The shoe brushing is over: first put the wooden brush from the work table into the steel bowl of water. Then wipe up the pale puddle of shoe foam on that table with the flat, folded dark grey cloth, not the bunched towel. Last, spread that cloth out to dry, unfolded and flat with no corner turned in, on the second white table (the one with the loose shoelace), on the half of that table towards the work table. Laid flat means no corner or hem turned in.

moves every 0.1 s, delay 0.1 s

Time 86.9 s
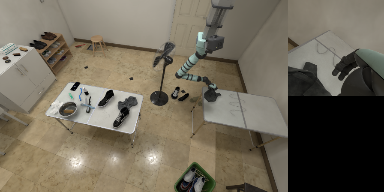C553 R741853538525597494594474479053t515513624i524581625m505580625r489540566l473537559e621805560

R506526502495507484500
R507525502495507484500
R509525503495507484500
R509525503495506485500
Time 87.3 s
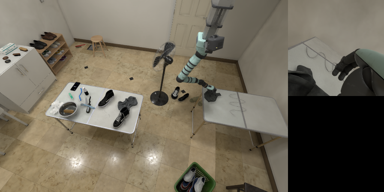C553 R744864539545588484583452472053t515513624i524581625m505580625r489540566l473537559e621805543

R508525502495505487500
R507523501496504490500
R507521500498502494500
R506521499
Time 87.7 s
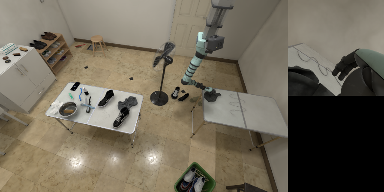C553 R748873539558577476572437471053t515513624i524581625m505580625r489540566l473537559e636810536

R506521498
R505517498
R503508499
hold
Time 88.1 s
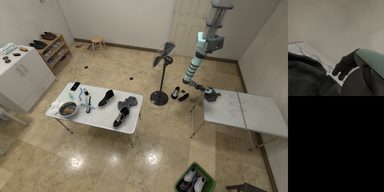C553 R751882538560576475570435471053t515513624i524581625m505580625r489540566l473537559e642812542

hold
hold
hold
R504502500
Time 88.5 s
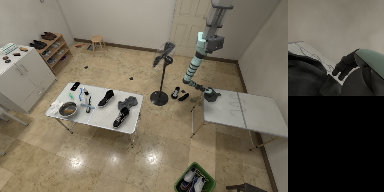C553 R751882538560576475570435471053t515513624i524581625m505580625r489540566l473537559e643812542

R508502499
R510501499
R509501498
R509501498
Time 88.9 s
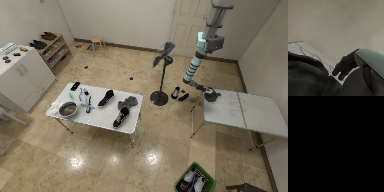C553 R754883538559576475570435471053t515513624i524581625m505580625r489540566l473537559e644812544

R509500498
R508497497t501500500
R507493496
R506491496
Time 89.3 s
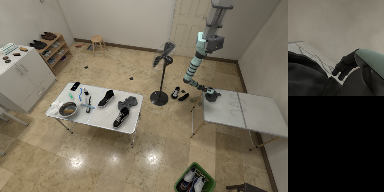C553 R758882537559576475571436470053t515513624i524581625m505580625r489540566l473537559e646813546

R505489496
R504487496
R503487497
R501492498
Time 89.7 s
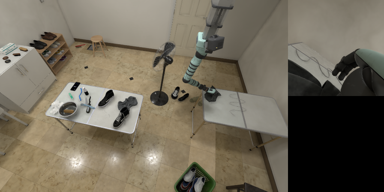C553 R760877535559576475571436470053t515513624i524581625m505580625r489540566l473537559e643812547

hold
hold
hold
R505498498502500505500
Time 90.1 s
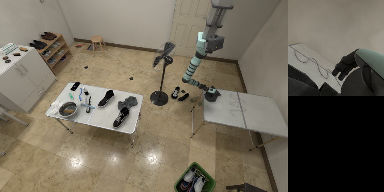C553 R760875535559576475571436471053t515513624i524581625m505580625r489540566l473537559e642812547

R508496497505500511500
R509495497505500513500
R508495497505500513500
R509494496505500512500
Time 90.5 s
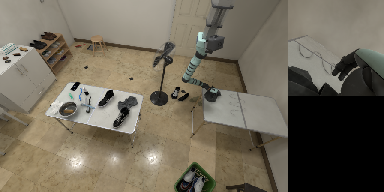C553 R762875534549585479578447467053t516513624i524581625m505580625r489540566l473537559e641812549

R509495496505500511500
R505497498503500507500
R502499500501500503500
hold
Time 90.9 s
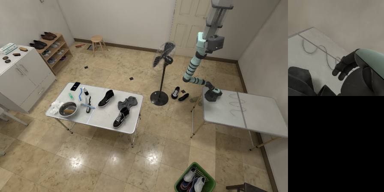C553 R765873533535593485585462464053t516513624i524581625m505580625r489540566l473537559e645813551

R500500500
hold
R500500500501500501500t499502500i500498500m500498500
R501502499503500507500t499505500i500495500m500495500
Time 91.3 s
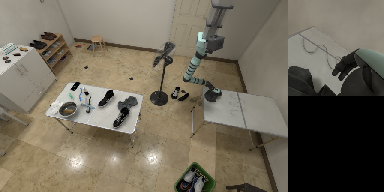C553 R765873533534593485586463464053t516513624i524581625m505580625r489540566l473537559e645813551

R503503498505500513500
R504503498506500515500t500505500i500495500m500495500
R503503499506500515500t500504500i500495500m500495500
R501502500505500512500t500504500i500495500m500495500
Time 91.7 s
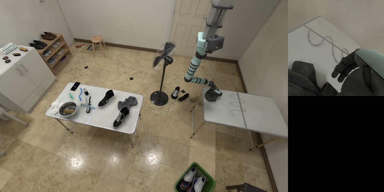C553 R766875533517598493591482462041t515519625i523575625m505574625r489540566l473537559e650813552

R500501500503500508500t500504500i500495500m500495500
R498501500502500504500t500505500i500495500m500495500
R498501500t500505500i500495500m500495500
R498500501t500505500i500495500m500495500
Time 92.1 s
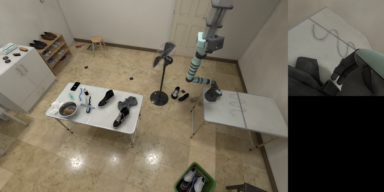C553 R765875533506600497592493461030t515524625i522568625m505568625r489540566l473537559e655814552

R498500501t500505500i500495500m500495500
R498500501t500505500i500495500m500495500
R498500501t500505500i500495500m500495500
Rt500505500i500495500m500495500
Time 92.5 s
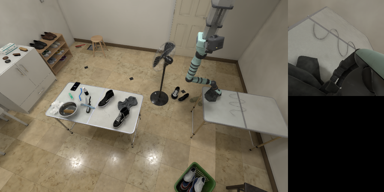C553 R764875533506600497592493461017t515530625i522562625m505562625r489540566l473537559e654814552

Rt500505500i500495500m500495500
Rt500505500i500495500m500495500
Rt500505500i499495500m500495500
Rt500506500i499494500m500495500
